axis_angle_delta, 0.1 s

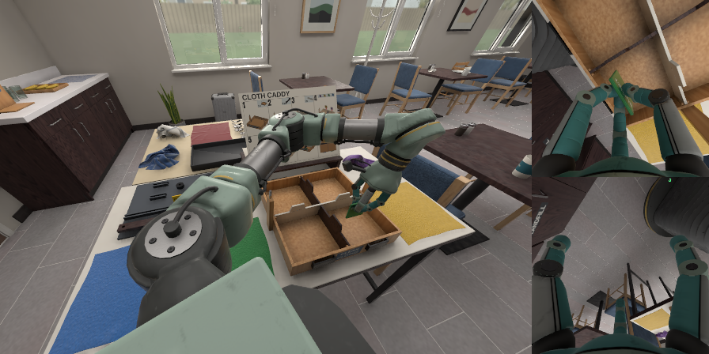R 335 -407 241, 0 0 -100, 0 100 0, 142, tips 0 -82 147, 71 41 147, -71 41 147. L 482 220 141, -20 6 -98, 27 96 0, 0, tips 0 11 147, 5 -4 146, -5 -5 146. Base. Head 58 40. Camera 70 71 546, 40 65 -64, 85 -53 0

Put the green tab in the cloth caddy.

right position: 0.0 0.0 0.0; rotation: -0.32 -0.95 0.01 0.1
left position: 1.0 -3.0 -0.2; rotation: -0.86 -0.47 -0.20 0.2; gripper: 1.9; thumb: 0.0 -2.2 -1.3; index: -2.4 1.5 -1.9; middle: 2.3 1.5 -2.0
base: 0.0 0.0 0.0
